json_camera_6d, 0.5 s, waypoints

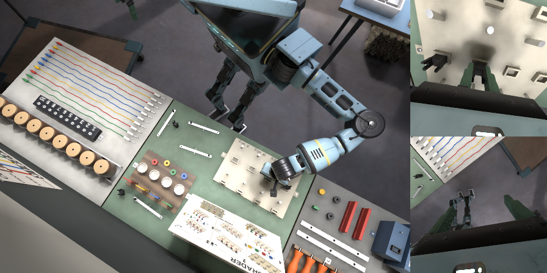R -310 -505 927, 0 31 95, -66 -72 24, 110. L 288 183 1056, 2 31 95, -87 -47 17, 24. Base. Camera 1107, 0 -31 -95
{"right": {"position": [-0.310, -0.505, 0.927], "rotation": [-0.755, 0.625, -0.199, -0.656, -0.717, 0.235], "gripper": 0.110}, "left": {"position": [0.288, 0.183, 1.056], "rotation": [-0.495, 0.828, -0.262, -0.869, -0.467, 0.166], "gripper": 0.024}, "base": [0.000, 0.000, 0.000]}

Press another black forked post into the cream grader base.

{"right": {"position": [-0.310, -0.505, 0.927], "rotation": [-0.755, 0.625, -0.199, -0.656, -0.717, 0.236], "gripper": 0.110}, "left": {"position": [0.288, 0.189, 1.075], "rotation": [-0.495, 0.828, -0.262, -0.869, -0.467, 0.166], "gripper": 0.000}, "base": [0.000, 0.000, 0.000]}
